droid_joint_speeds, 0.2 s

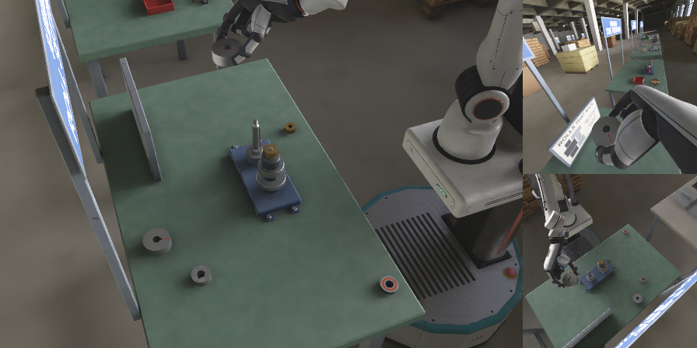R joints 22 -6 111 -42 30 92, 649 -259 321, 69 10 -72, 14 -99 0, 45, tips 21 21 177, 21 112 178, 9 64 88, -15 61 79, -31 60 72. Torso joints 437. Base. Camera 934 808 1111, -21 -62 -76, -94 34 -2

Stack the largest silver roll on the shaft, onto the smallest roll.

[0.20, -0.08, 0.11, 1.53, -0.34, -1.65, 0.78, 0.000, 0.000, 0.000, 0.000, 0.000, 0.000, 0.000, 0.000, 0.000, 0.000, 0.000, 0.000, 0.000, 0.000, 0.000, 0.000, 0.000, 0.000, 0.00]
